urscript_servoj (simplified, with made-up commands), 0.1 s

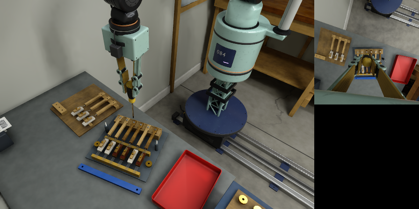R joints 3 39 100 -1 41 167, 815 -49 249, 0 -1 -100, -18 98 -1, 31. Torso joints 148. Base. Camera 1207 422 785, -53 -46 -72, -66 75 1
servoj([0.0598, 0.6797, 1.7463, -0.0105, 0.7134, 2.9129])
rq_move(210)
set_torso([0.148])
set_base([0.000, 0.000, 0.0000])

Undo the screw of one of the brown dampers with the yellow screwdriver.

servoj([0.0625, 0.6888, 1.7474, -0.0037, 0.7063, 2.9411])
rq_move(224)
set_base([0.000, 0.000, -0.0001])
